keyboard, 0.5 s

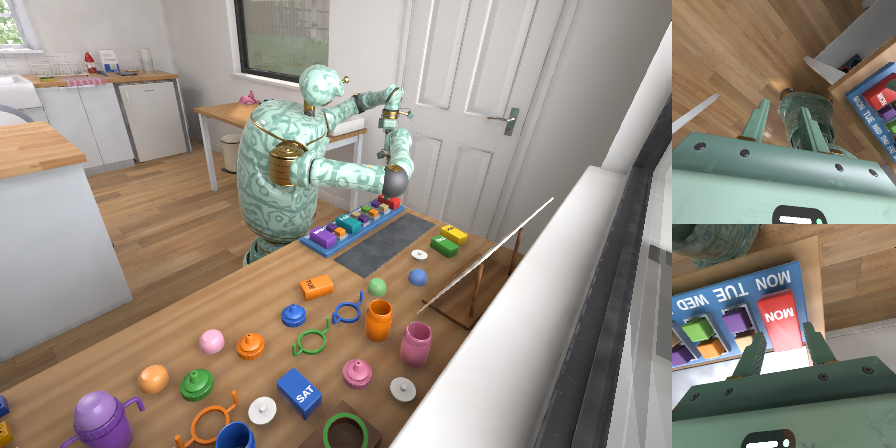R 235 541 1141, 0 100 0, 68 0 73, 51. L 237 429 1390, 1 100 0, -16 0 -99, 39. Base. Camera 1411, 2 51 86, 100 -4 0

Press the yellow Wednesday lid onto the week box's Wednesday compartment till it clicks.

R> d79 r8 s81 e5 z4
